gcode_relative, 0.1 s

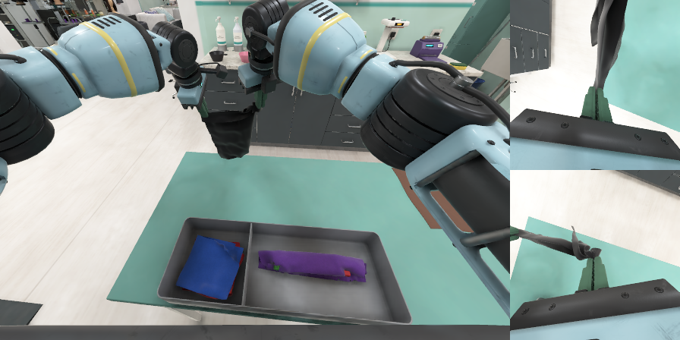R 696 -16 1099, 36 3 -93, 42 -90 14, 2. L 715 161 1059, 36 -4 -93, -93 9 -36, 2. Base. Head 0 46. Camera 179 0 1347, 70 0 -72, 0 -100 0

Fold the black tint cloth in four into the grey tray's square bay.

T1 G91 G1 X-0.3 Y0.3 Z0.3 A1.6 B0.3 C-3.5 S3.1
T2 G91 G1 X-0.5 Y-0.5 Z0.0 A0.0 B0.0 C0.0 S3.1
